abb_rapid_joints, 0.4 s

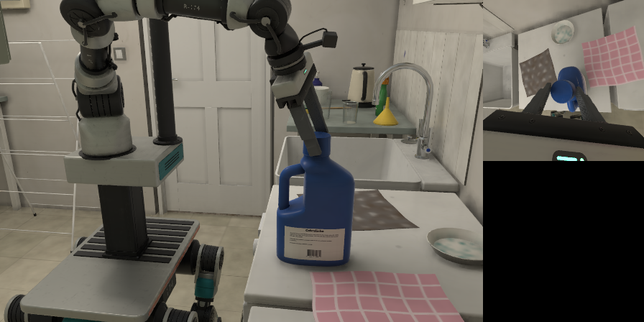R joints -23 50 68 78 -27 62 8, 223 584 280, -27 34 -90, 92 -19 -35, 64. Torso joints 249. Camera 1060 571 504, -94 -17 -31, -17 99 -2
MoveAbsJ [-23.2,49.8,67.6,77.9,-27.3,62.4,8.3], vmax, fine, tool0;
g_MoveTo 63.6;
Set_torso [249.0];

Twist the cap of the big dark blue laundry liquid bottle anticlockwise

MoveAbsJ [-26.9,55.9,69.9,68.5,-29.3,73.9,-8.1], vmax, fine, tool0;
g_MoveTo 42.2;
